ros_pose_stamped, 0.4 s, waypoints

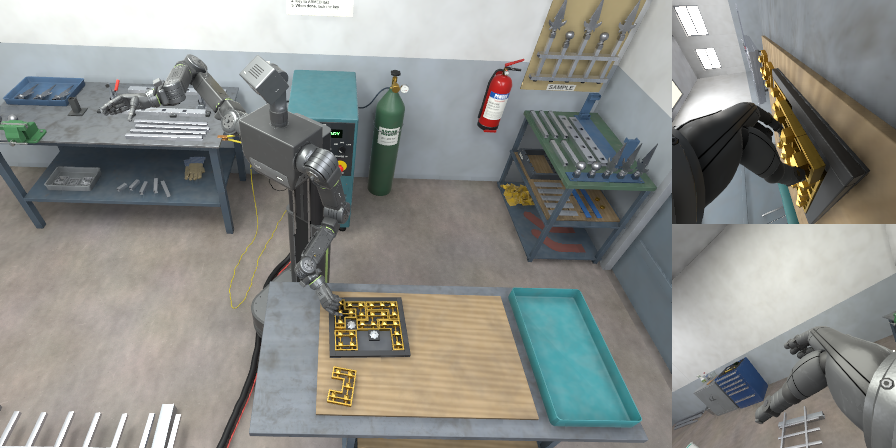R 441 -359 671, 94 24 -24, 28 -95 13, 81, tips 13 -10 103, 18 89 104, 3 90 105, -11 90 102, -24 88 86. L 248 443 57, -49 62 -61, -78 -62 -1, 36, tips 12 -6 105, 13 -70 106, 5 -38 52, -8 -36 47, -18 -35 42. Base. Camera 1022 941 1446, -58 -40 -71, -60 80 4
right_pose: {position: {x: 0.4406, y: -0.3591, z: 0.6714}, orientation: {x: -0.771, y: -0.153, z: -0.617, w: 0.035}}
right_gripper: {position: 0.0806}
right_thumb: {thumb_x: 0.0125, thumb_y: -0.0104, thumb_z: 0.1033}
right_index: {index_x: 0.0178, index_y: 0.0890, index_z: 0.1043}
right_middle: {middle_x: 0.0033, middle_y: 0.0896, middle_z: 0.1053}
right_ring: {ring_x: -0.0106, ring_y: 0.0899, ring_z: 0.1022}
right_little: {little_x: -0.0236, little_y: 0.0879, little_z: 0.0858}
left_pose: {position: {x: 0.2480, y: 0.4434, z: 0.0567}, orientation: {x: -0.809, y: 0.389, z: 0.395, w: 0.195}}
left_gripper: {position: 0.0357}
left_thumb: {thumb_x: 0.0121, thumb_y: -0.0058, thumb_z: 0.1046}
left_index: {index_x: 0.0129, index_y: -0.0705, index_z: 0.1055}
left_middle: {middle_x: 0.0051, middle_y: -0.0378, middle_z: 0.0523}
left_ring: {ring_x: -0.0084, ring_y: -0.0361, ring_z: 0.0470}
left_little: {little_x: -0.0182, little_y: -0.0353, little_z: 0.0424}
base: {forward: 0.0000, left: 0.0000, turn_left: 0.000}

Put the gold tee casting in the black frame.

right_pose: {position: {x: 0.4405, y: -0.3591, z: 0.6715}, orientation: {x: -0.771, y: -0.153, z: -0.617, w: 0.035}}
left_pose: {position: {x: 0.2486, y: 0.4428, z: 0.0431}, orientation: {x: -0.808, y: 0.390, z: 0.395, w: 0.197}}
left_gripper: {position: 0.0204}
left_thumb: {thumb_x: 0.0129, thumb_y: -0.0287, thumb_z: 0.1018}
left_index: {index_x: 0.0142, index_y: -0.0488, index_z: 0.1018}
left_ring: {ring_x: -0.0086, ring_y: -0.0354, ring_z: 0.0469}
left_little: {little_x: -0.0179, little_y: -0.0353, little_z: 0.0423}
